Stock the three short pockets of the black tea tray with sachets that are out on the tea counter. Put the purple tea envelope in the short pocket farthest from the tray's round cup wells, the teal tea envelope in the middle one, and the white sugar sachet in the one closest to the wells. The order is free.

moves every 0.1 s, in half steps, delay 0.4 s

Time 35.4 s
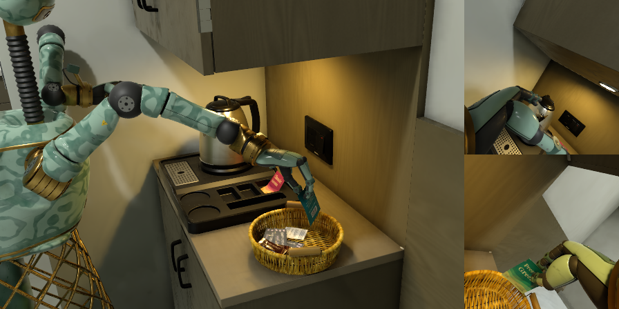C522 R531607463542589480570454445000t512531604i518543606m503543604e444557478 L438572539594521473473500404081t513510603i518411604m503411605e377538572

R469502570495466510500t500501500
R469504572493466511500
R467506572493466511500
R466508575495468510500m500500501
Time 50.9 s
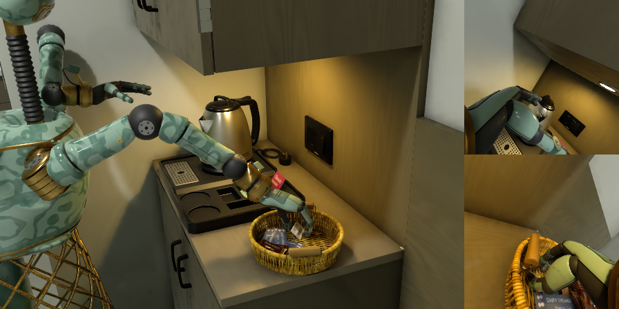C522 R529638479527596506582480447019t513524605i517555606m504556605e452570478 L438572539594521473473500404081t513510603i518411604m503411605e377538572

Rt500504499i500496499m500498500
Rt501508497i500494498m500497499
Rt501511496i500492497m500497498
hold
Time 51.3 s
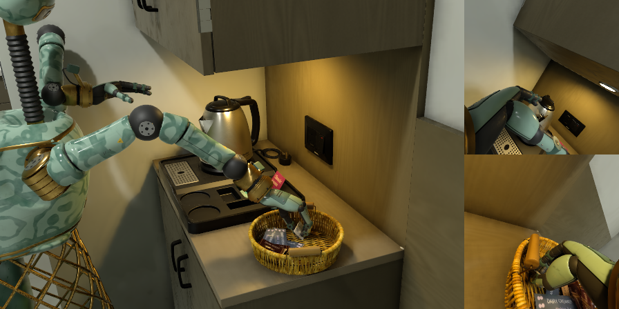C522 R529638479527596506582480447007t513530605i517549606m504550606e452571478 L438572539594521473473500404081t513510603i518411604m503411605e377538572

R497500499t501509497
Rt501509497i499492497
R497500499m500499500
hold
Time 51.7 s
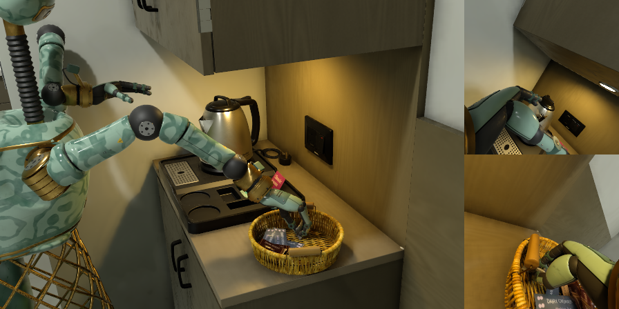C522 R529638479527596506582480447000t513534604i518546605m504547605e452571478 L438572539594521473473500404081t513510603i518411604m503411605e377538572

hold
Rt501507498
Rt501506498i499493498
Rt501505498
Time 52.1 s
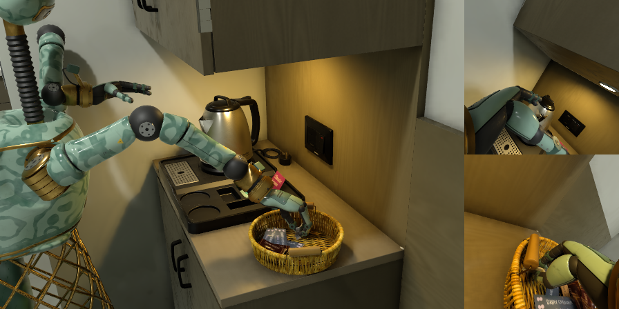C522 R530638478527596506582480447000t512535603i518547606m504546604e453571478 L438572539594521473473500404081t513510603i518411604m503411605e377538572

Rt501504499i500494498m500501500
Rt501503499i500495498
Rt501502500i500496499
Ri500497499
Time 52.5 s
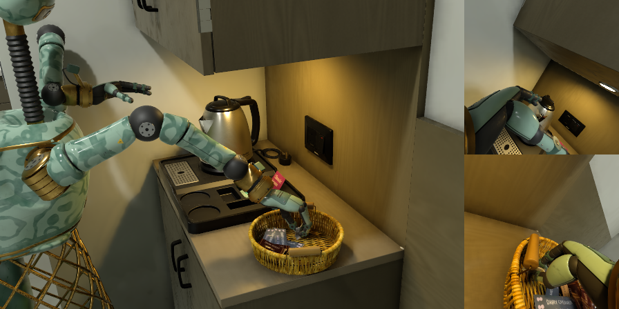C522 R530638478527596506582480447000t512535604i518547606m504546604e453571478 L438572539594521473473500404081t513510603i518411604m503411605e377538572

hold
Rt500502499
Ri499498499
Rt500501500m500500501
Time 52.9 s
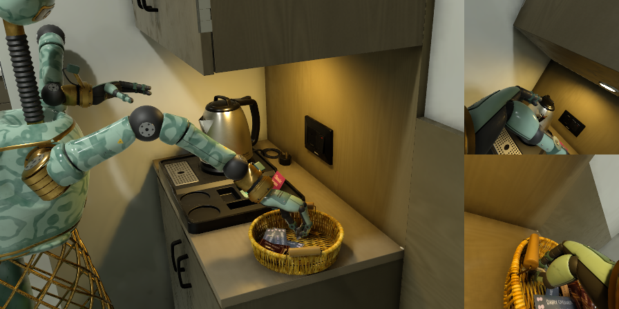C522 R530638478527596506582480447000t513534604i518546606m504547604e453571478 L438572539594521473473500404081t513510603i518411604m503411605e377538572

R496496501
R496492499t500503499i500497499
R494484496t500502499
R492472494
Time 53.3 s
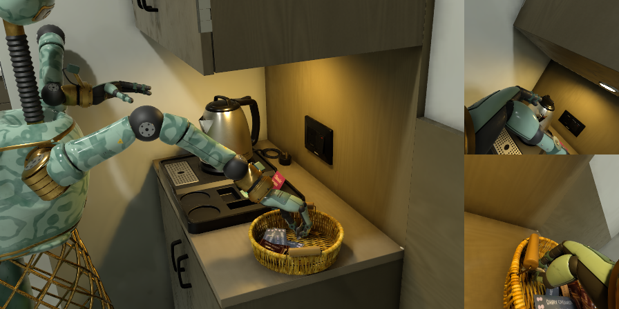C522 R530638478527596506582480447000t513534604i518546605m504547604e453571478 L438572539594521473473500404081t513510603i518411604m503411605e377538572

R489458491
R488446489t501501500i500498500
R490436491
R492430494
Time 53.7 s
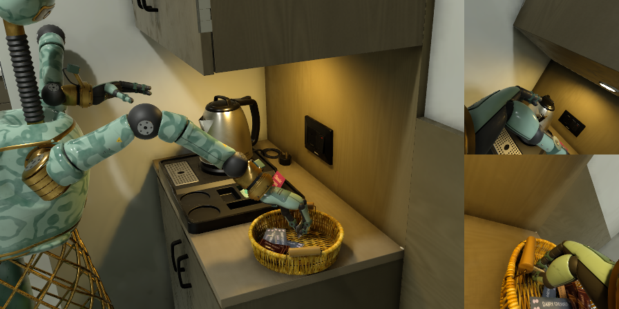C522 R530636478527596506582480447000t512534604i518546605m504547605e452570477 L438572539594521473473500404081t513510603i518411604m503411605e377538572

R495440497
R496462499
R496482501
hold
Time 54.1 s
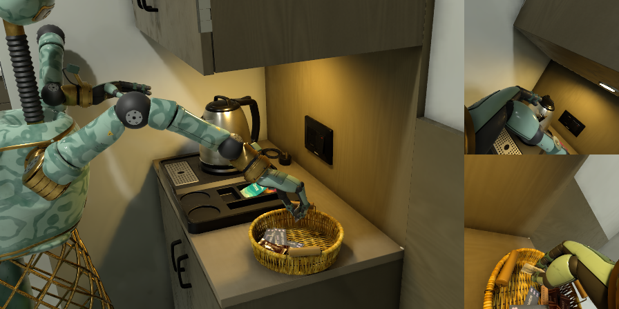C522 R528623475527596506582480447001t513533604i518545606m504547605e448562473 L438572539594521473473500404081t513510603i518411604m503411605e377538572

hold
hold
R491498510497494499500
R482498521497488497500e494492502
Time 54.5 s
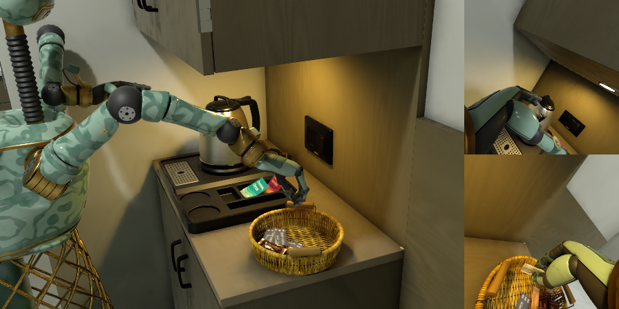C522 R528616475527596506582480447001t513533604i518545606m504547605e446559470 L438572539594521473473500404081t513510603i518411604m503411605e377538572

R469500540494480496500
R459500554494472496500
R453498560492468494500
R452500563492466494500e471476533
R449506562492466494500e479484513
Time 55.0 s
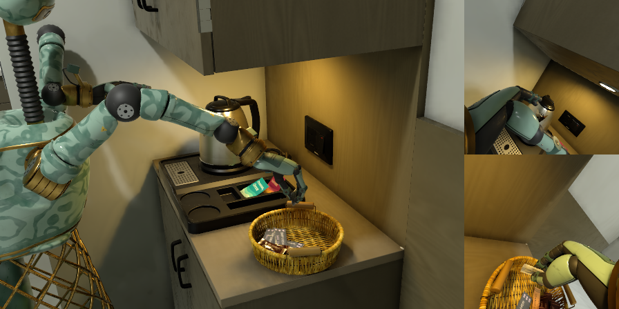C522 R527616476527596506584479450001t513533604i518545606m504547605e445557470 L438572539594521473473500404081t513510603i518411604m503411605e377538572

R449512562492466494500t500502500
R449516562492466494500
R448518560492466494500
R448520560494464494500
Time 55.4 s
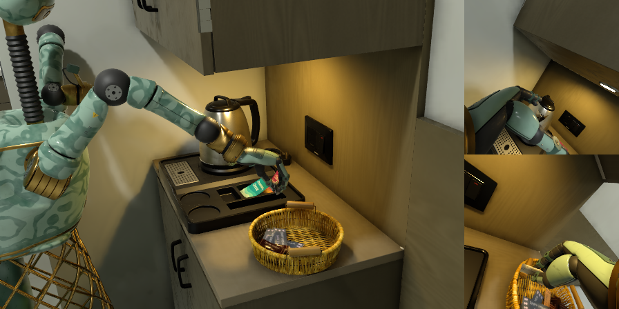C522 R519615488530595507592473470001t513533605i518546606m504547605e438551478 L438572539594521473473500404081t513510603i518411604m503411605e377538572

R449520562494464494500m500499500
R451522561492466494500
R452526558492470494500
R458530552494476496500
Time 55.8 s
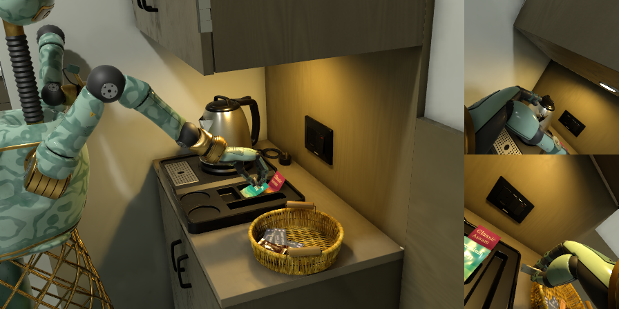C522 R506619504533594509594467500001t513533605i518546606m504547605e436549475 L438572539594521473473500404081t513510603i518411604m503411605e377538572

R467536545497484499500t500503499
R478538535500492500500
R487538523
R494532513
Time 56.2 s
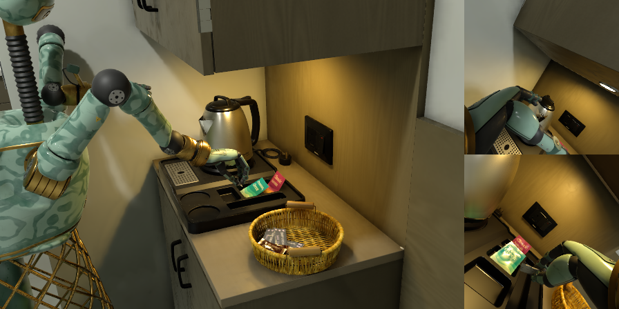C522 R496624518535593511589463526001t513533605i518546606m504546605e439551475 L438572539594521473473500404081t513510603i518411604m503411605e377538572

R496524506
R498514501
R499506498
hold
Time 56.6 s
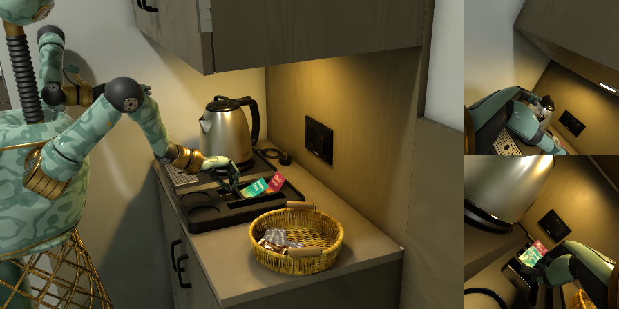C522 R491632526535593513587463533000t513533605i518546606m504546605e443557480 L438572540594521473473500404081t513510603i518411604m503411605e377538572

hold
hold
hold
hold
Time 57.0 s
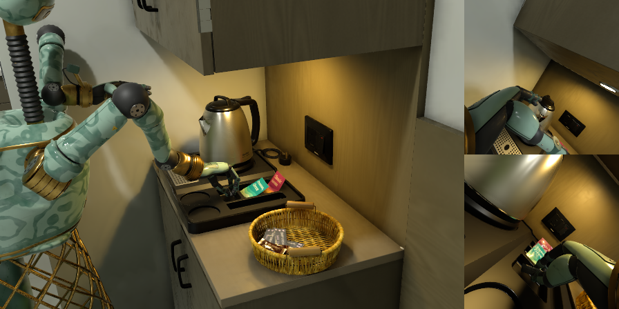C522 R491636527535593513587463533001t513533605i518546606m504546605e445560481 L438572540594521473473500404081t513510603i518411604m503411605e377538572

R499500498
hold
hold
hold
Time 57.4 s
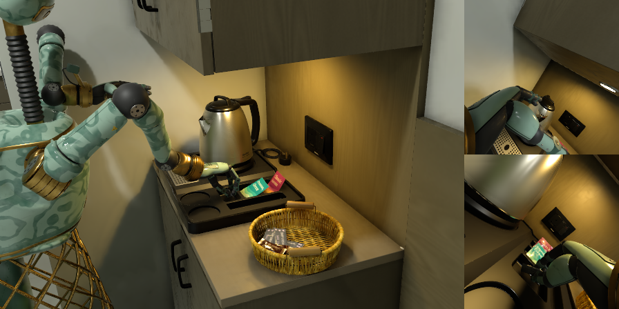C522 R491636526535593513587463533001t513533605i518546606m504546605e445560481 L438572540594521473473500404081t513510603i518411604m503411605e377538572

Rt500501500i500499500m500501500
R498496501t500496500i500504500m500505500
R500492500t500490500i500510500m500510500
R500490500t500488500i500512500m500511500
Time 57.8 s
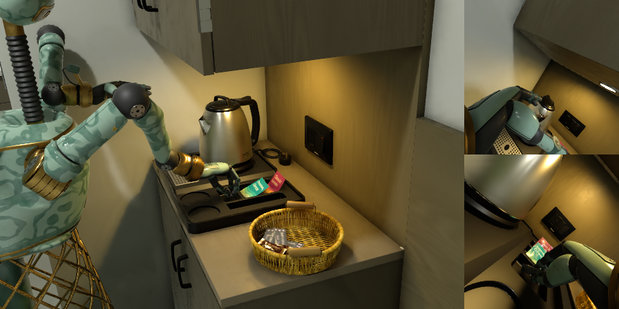C522 R491636526534593513587463533001t513533605i518546606m504546605e446560481 L438572540594521473473500404081t513510603i518411604m503411605e377538572

R499488498
R497486499
R496480499
R493472498
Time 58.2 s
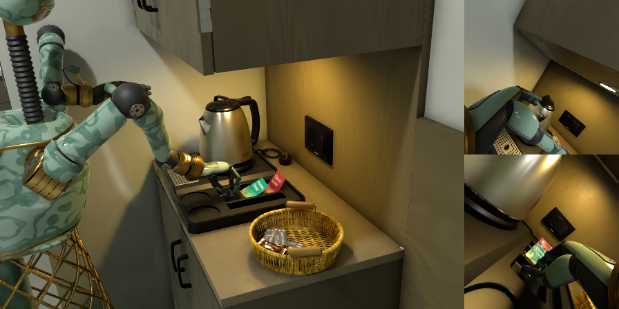C522 R491635526534593513587463533007t512530605i518548606m504550605e445559481 L438572540594521473473500404081t513510603i518411604m503411605e377538572

R489460491499500498500
R485450482501500496500
R482442466503500491500
R481438449506500485500
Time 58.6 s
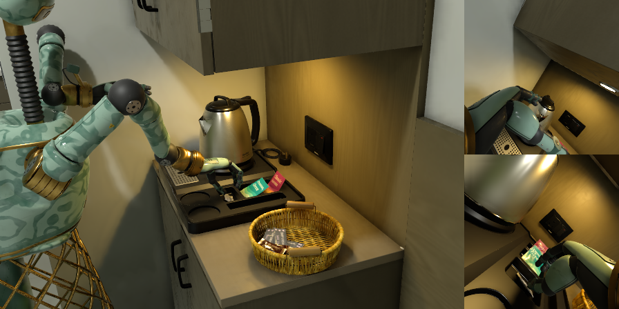C522 R491632526534593513587463533025t512521605i518558606m503558605e443557480 L438572540594521473473500404081t513510603i518411604m503411605e377538572

R481440437507500483500e481490405
R481444431506502481500e488510384
R484452440506502481500e487524393
R488464453504500486500e488530413
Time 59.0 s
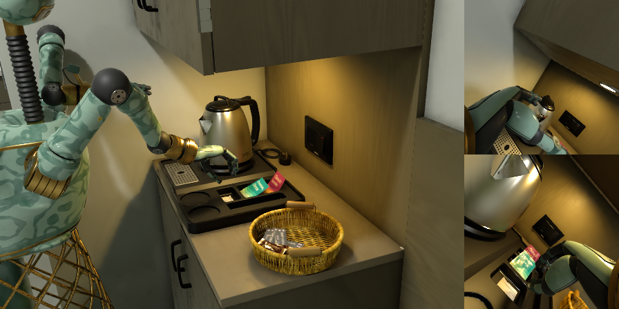C522 R488621522538591514585459532025t512520605i518558606m503558605e437550474 L438572540594521473473500404081t513510603i518411604m503411605e377538572

R492478471501500491500e492526444
R496488487501502496500e497516472
R497496497
hold
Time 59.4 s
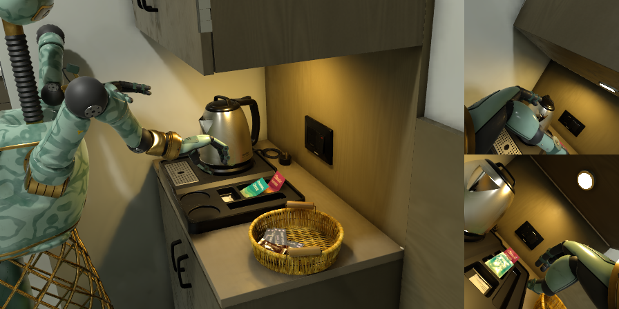C522 R485610510549585518580448530025t512520605i518558606m503558605e432551451 L438572539594521473472500404081t513510603i518411604m503411605e377538572

hold
hold
hold
hold
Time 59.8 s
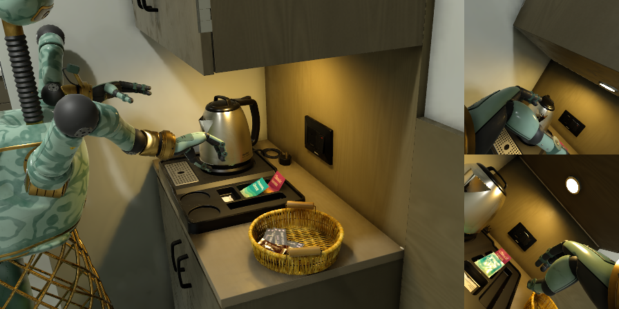C522 R484605504554582519577443529025t512520605i518558606m503558605e431554442 L438572539594521473473500404081t513510603i518411604m503411605e377538572

hold
hold
hold
hold
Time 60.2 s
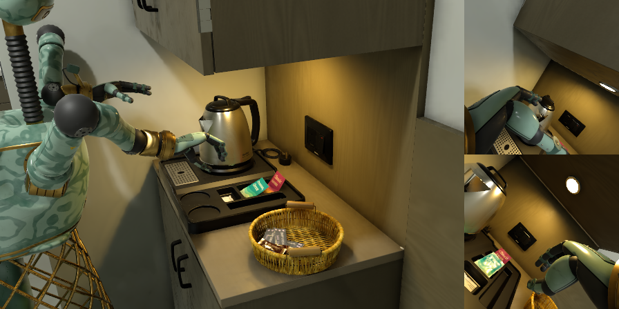C522 R484605504554582519577443529025t512520605i518558606m503558605e431554442 L438572539594521473473500404081t513510603i518411604m503411605e377538572

hold
hold
hold
hold
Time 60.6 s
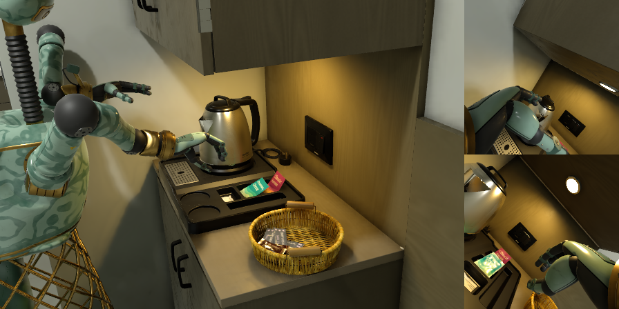C522 R484605504554582519577443529025t512520605i518558606m503558605e431554442 L438572539594521473473500404081t513510603i518411604m503411605e377538572

hold
hold
hold
hold
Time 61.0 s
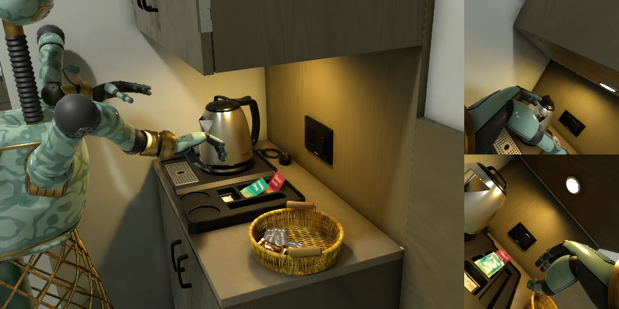C522 R484605504554582519577443529025t512520605i518558606m503558605e431554442 L438572539594521473473500404081t513510603i518411604m503411605e377538572

done
